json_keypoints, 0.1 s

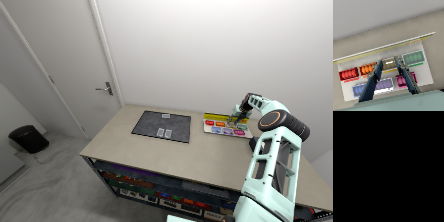R 756 -247 63, 34 0 -94, -1 -100 0, 42. Base. Camera 6 151 665, 79 15 -60, 18 -98 0
{"arm": {"points": [715.4, -246.6, 176.0, 756.1, -215.7, 63.1, 755.5, -277.4, 62.9]}, "base": [0.0, 0.0, 0.000]}

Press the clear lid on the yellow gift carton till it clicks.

{"arm": {"points": [712.9, -243.1, 186.5, 753.3, -211.5, 73.7, 753.8, -273.1, 73.4]}, "base": [-0.1, 0.2, 0.000]}
